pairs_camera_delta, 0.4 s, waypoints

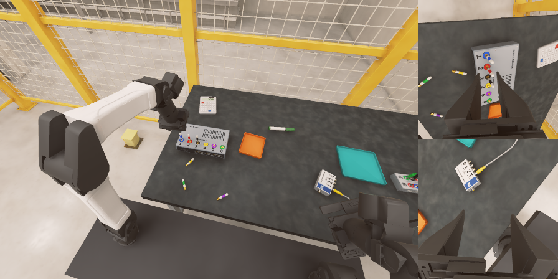R 423 219 481, 32 17 93, 28 92 -27, 75. L -164 -56 691, 12 34 93, 15 -93 32, 27. Camera 699, 0 -61 -79

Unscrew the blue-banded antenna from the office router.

R: position x=+0 y=+0 z=+0 | L: position x=+8 y=-7 z=+15 rotation rx=+1.2 ry=+4.2 rz=+15.4
